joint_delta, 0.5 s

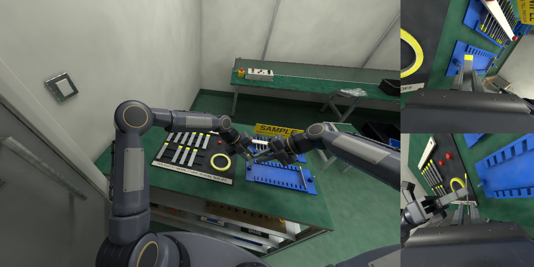R joints 35 31 43 96 2 59 21, 471 -131 129, 0 67 -74, -32 -70 -63, 15. L joints 0 50 35 87 -9 40 46, 498 -99 92, 0 -66 -75, 31 -71 63, 19. Torso joints 498. Base. Camera 53 19 635, 69 17 -70, 24 -97 0

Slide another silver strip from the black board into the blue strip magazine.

R480516488521491458513500 L500500500500500500500481
